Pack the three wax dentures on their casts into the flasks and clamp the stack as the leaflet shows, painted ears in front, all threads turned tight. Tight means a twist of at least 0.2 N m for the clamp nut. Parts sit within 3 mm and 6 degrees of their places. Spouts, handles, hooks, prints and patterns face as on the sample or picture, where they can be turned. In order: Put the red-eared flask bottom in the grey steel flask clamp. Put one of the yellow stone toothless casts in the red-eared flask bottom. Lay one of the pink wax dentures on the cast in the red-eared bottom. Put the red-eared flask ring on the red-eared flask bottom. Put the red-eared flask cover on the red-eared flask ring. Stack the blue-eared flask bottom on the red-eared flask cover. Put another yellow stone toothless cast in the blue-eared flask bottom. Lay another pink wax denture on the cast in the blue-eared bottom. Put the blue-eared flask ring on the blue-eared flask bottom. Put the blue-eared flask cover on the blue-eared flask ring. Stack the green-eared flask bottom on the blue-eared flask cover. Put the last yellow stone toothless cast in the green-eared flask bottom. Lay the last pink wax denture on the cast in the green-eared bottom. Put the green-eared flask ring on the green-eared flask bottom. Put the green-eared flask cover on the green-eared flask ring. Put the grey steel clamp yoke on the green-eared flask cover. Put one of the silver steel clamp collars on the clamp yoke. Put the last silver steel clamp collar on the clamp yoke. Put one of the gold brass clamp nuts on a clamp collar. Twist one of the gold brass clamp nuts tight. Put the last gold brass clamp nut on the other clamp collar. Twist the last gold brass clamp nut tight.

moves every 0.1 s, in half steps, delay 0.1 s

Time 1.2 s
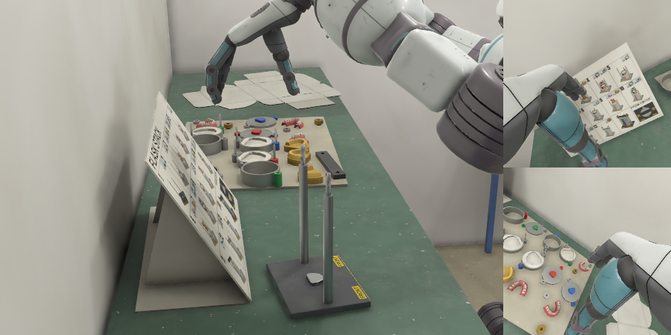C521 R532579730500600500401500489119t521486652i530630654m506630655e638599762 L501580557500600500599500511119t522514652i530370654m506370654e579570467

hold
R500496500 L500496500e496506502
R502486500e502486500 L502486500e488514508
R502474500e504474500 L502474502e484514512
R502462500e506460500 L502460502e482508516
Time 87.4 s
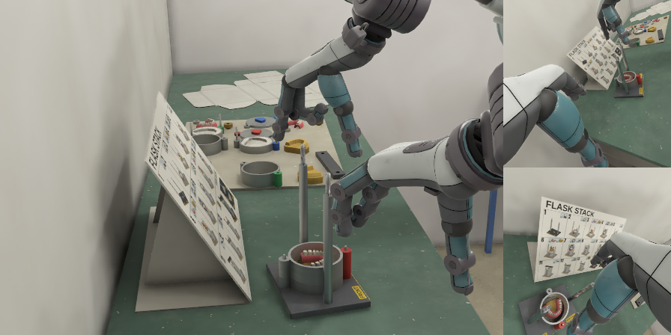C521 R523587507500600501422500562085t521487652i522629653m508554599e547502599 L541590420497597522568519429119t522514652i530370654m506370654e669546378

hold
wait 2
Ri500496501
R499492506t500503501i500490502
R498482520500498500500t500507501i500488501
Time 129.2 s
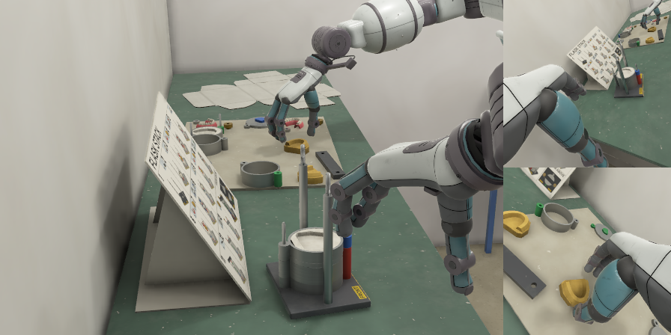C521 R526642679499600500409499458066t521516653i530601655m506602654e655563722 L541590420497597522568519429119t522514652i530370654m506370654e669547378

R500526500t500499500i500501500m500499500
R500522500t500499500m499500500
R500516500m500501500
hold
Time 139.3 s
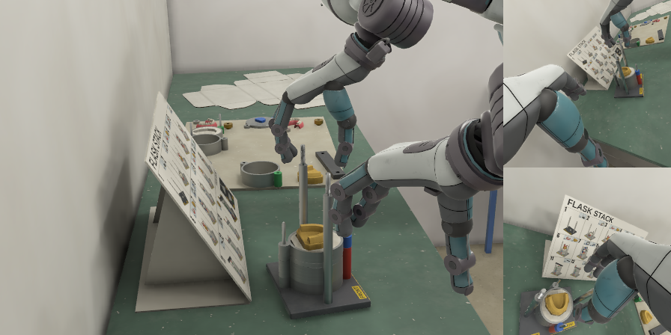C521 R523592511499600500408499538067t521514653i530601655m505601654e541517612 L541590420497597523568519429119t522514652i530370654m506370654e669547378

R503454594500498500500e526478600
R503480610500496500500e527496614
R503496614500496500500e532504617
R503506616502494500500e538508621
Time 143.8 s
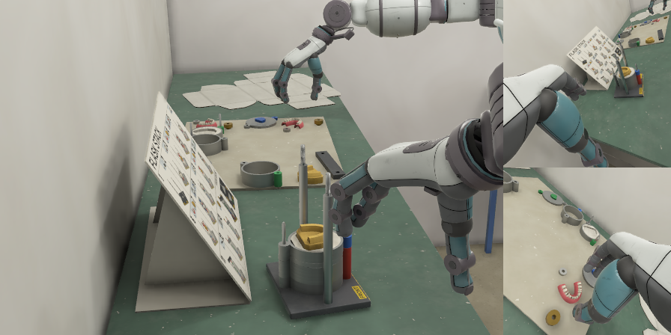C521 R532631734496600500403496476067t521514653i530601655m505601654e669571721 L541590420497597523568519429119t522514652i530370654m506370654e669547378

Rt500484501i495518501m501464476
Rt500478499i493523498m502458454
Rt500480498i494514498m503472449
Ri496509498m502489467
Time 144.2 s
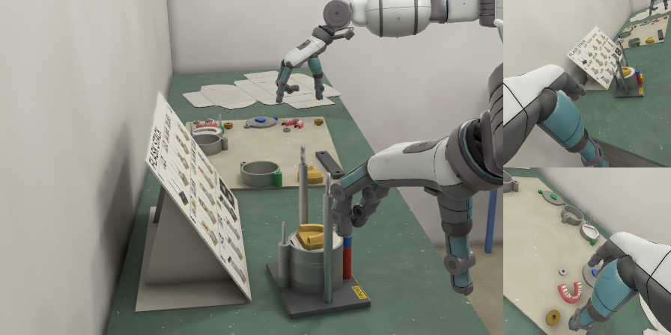C521 R532631734496600500403496476077t521494653i524624654m507559617e669571721 L541590420497597523568519429119t522514652i530370654m506370654e669547378

hold
Rm500499495
hold
hold
Rt500504501i500499500
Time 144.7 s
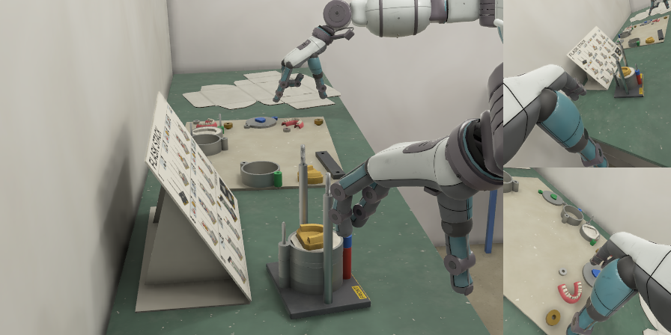C521 R532631734496600500403496476085t521486652i521628653m508554593e669571721 L541590420497597523568519429119t522514652i530370654m506370654e669547378

R500502500t500509501i500496501
Rt500511501i500494501
R500504500t500511501i500494500
R500506500t500510500i500494499
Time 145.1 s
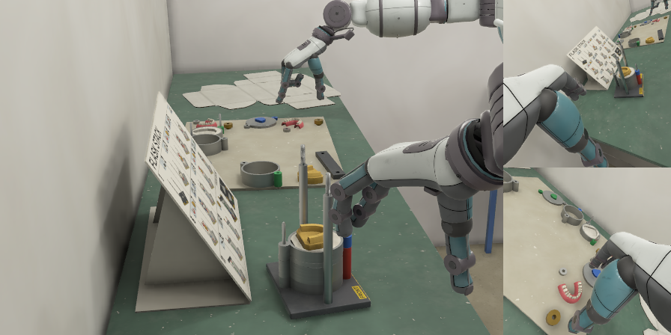C521 R532632734496600500403496476069t521496653i522617656m508554593e669571721 L541590420497597523568519429119t522514652i530370654m506370654e669547378

R500506500t500511500i500497498
R500506500t500511500
R500506500t500511500i500497499
R500506500t500511500i500493500
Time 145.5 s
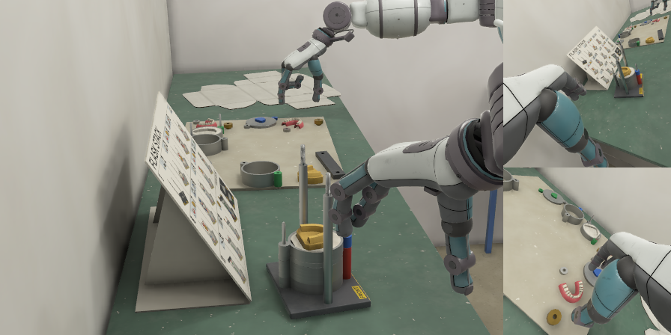C521 R532633734496600500403496476053t521510653i522612655m508554593e669571721 L541590420497597523568519429119t522514652i530370654m506370654e669547378

R498506498t500510500i500490500
R500506498t500509500i500489500
R500506500t500508500i500490500
R500506500t500508500i500490500
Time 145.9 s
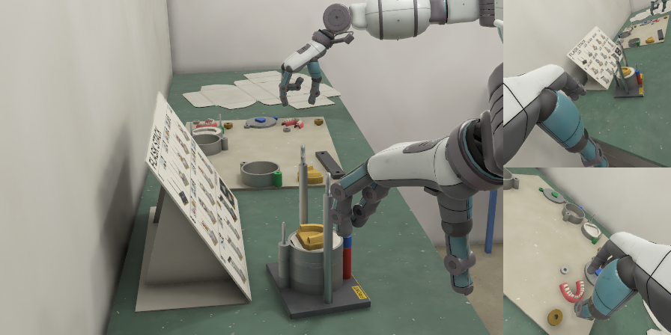C521 R532634733496600500403496476034t521522653i522599655m508554593e668571721 L541590420497597522568519429119t522514652i530370654m506370654e669547378

R500506500t500508500i501490500
R500506500t500509500i501489500
R500506500t500504500i501489500
R500506500t500503500i500494500
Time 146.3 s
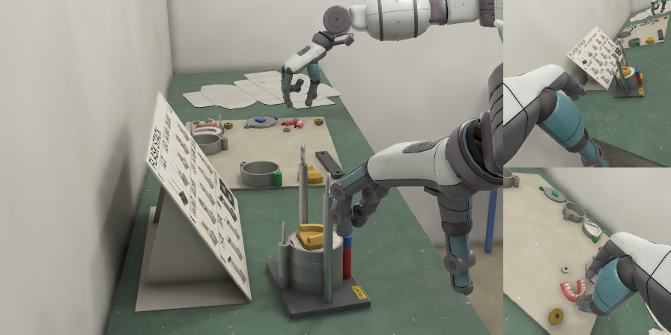C521 R532636733496600500403496476018t521532653i523586655m508554593e668571721 L541590420497597523568519429119t522514652i530370654m506370654e669547378

R500506500t500499500i500499500
R500506500t500505499i500495499m500500499
R500506500t500501500i500498500m500501500
R500506500t500502500i500498500
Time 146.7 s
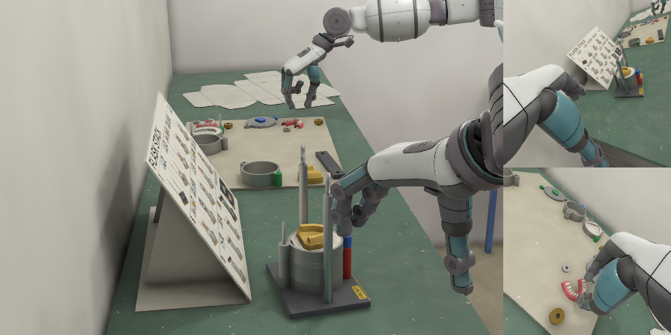C521 R532637733496600500403496476012t521535653i523580655m508554592e668570721 L541590420497597523568519429119t522514652i530370654m506370654e669547378

R500506500t501507498i501493498m500500498
R500506500t500501500i500500499m500500501
R500506500i500502501m500500501
R500506500
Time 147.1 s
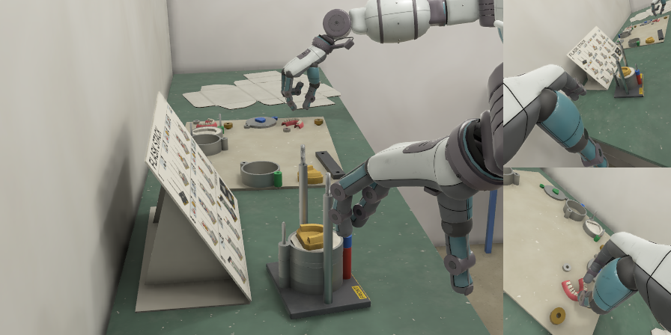C521 R532638733496600500403496476008t522538653i524578654m508554592e668570721 L541590420497597522568519429119t522514652i530370654m506370654e669547378

R500506500
R500506500
R500506500
R500506500
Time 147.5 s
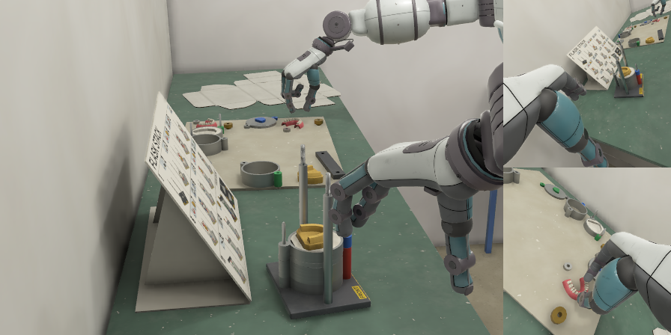C521 R532639733496600500403496476011t521536653i523580655m508555593e668570721 L541590420497597523568519429119t522514652i530370654m506370654e669547378

R500506500
R500506498
R500506498
R500506500e496508500
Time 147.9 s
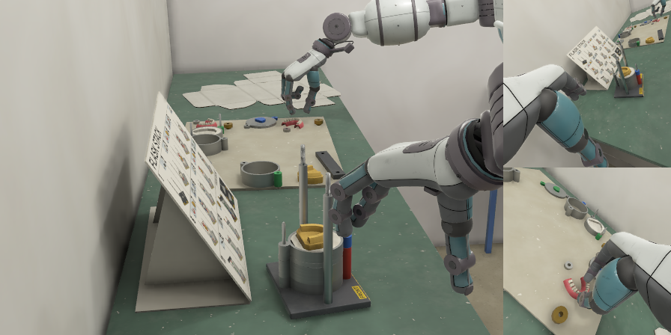C521 R532641733496600500403496476011t521536653i523580655m508555593e668570721 L541590420497597522568519429119t522514652i530370654m506370654e669547378

R500506500
R500506500
R500504500
R502508500
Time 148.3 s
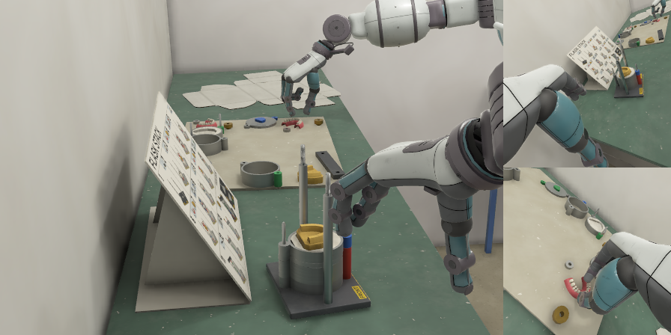C521 R532642733496600500403496476011t521536653i523580655m508555593e668571721 L541590420497597522568519429119t522514652i530370654m506370654e669547378

R500506500
R500506500
R500506500
R500506500
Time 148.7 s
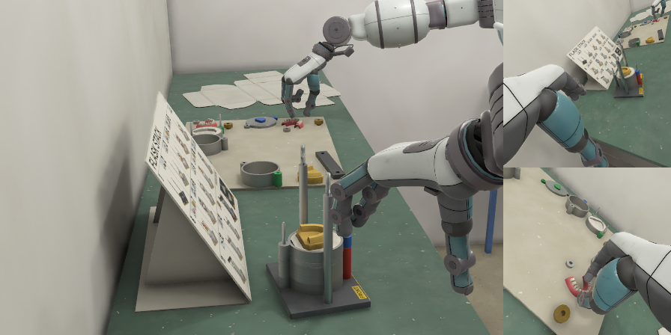C521 R532643733496600500403496476011t521536653i523580655m508555593e667571721 L541590420497597522568519429119t522514652i530370654m506370654e669547378

R500506500
R500506500
R500506500
R500506500
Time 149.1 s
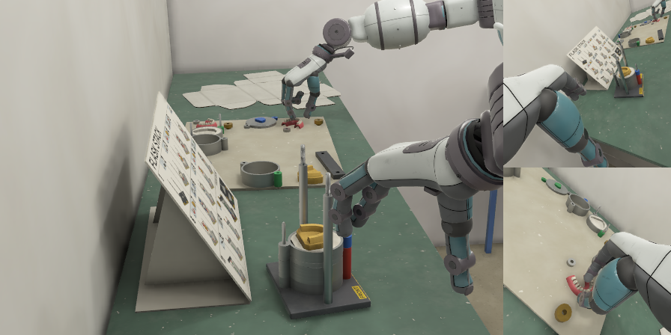C521 R532644733496600500403496476011t521536653i523580655m508555593e667571721 L541590420497597522568519429119t522514652i530370654m506370654e669547378

R500506500
R500506500
R500506500
R500506500
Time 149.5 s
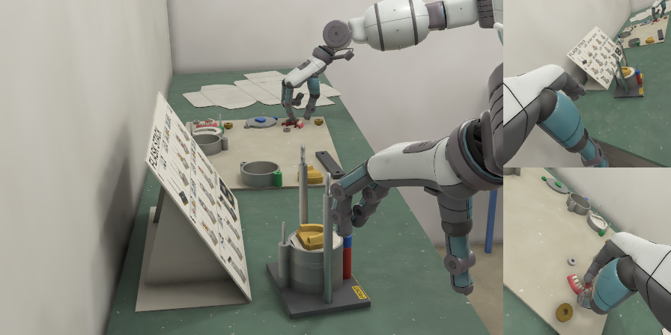C521 R532646733496600500403496476011t521536653i523580655m508555593e667571721 L541590420497597522568519429119t522514652i530370654m506370654e669547378

R500506500
R500506500
hold
R500502500
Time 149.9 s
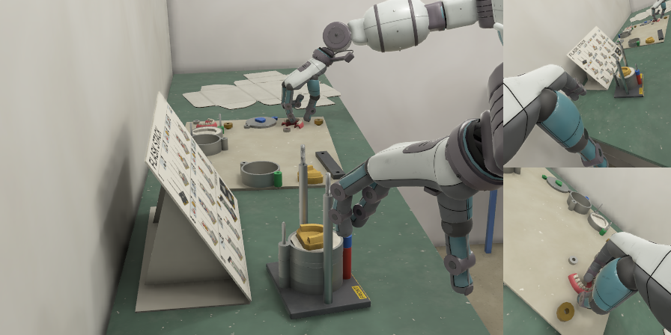C521 R532647733496600500403496476011t521536653i523580655m508555593e667571721 L541590420497597522568519429119t522514652i530370654m506370654e669547378

R500502500
hold
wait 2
Rt500503500i500495500
Rt500505500i501494500
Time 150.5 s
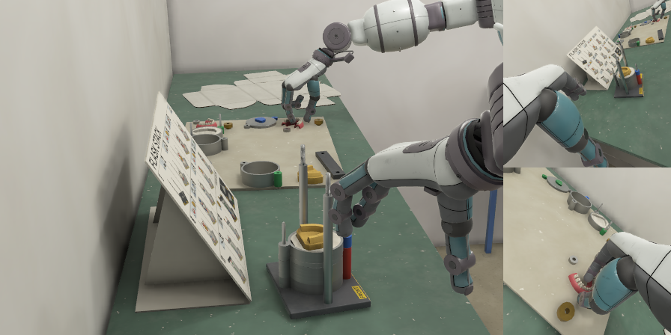C521 R532647733496600500403496476011t521536653i523580655m508555593e667571721 L541590420497597522568519429119t522514652i530370654m506370654e669547378

Rt500505500i501493500
Rt500504500i501493500
Rt500504500i501493500
Rt500504500i501493500
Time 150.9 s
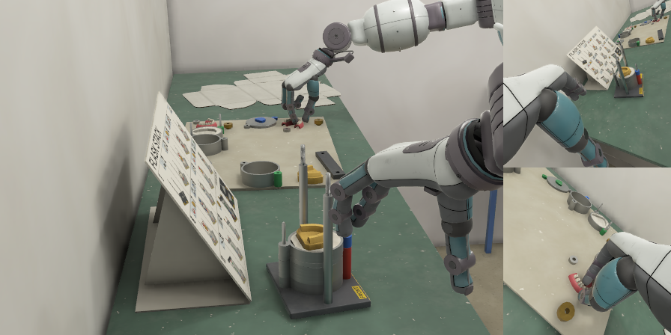C521 R532647733496600500403496476002t522541653i524573656m508555593e667571721 L541590420497597522568519429119t522514652i530370654m506370654e669547378

Rt500503499i500496498m500500499
Rt501507497i501492496m500500497
Rt502512496i502489495m500499496
R498500500t501510497i501491497m500500496
